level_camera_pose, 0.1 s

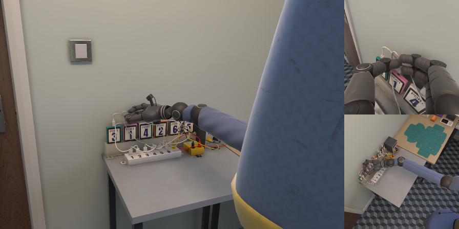R -174 417 1239, -84 24 49, 47 -15 87, 0, tips 0 -13 161, 15 3 158, -15 9 160. Base. Camera 602, 1 31 95, 100 -4 0
R456604560416524549547485587000t500500500i500500500m500500500 B500500500

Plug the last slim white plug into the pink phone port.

R456605560411525539536482592000t500512492i500498499m500491496
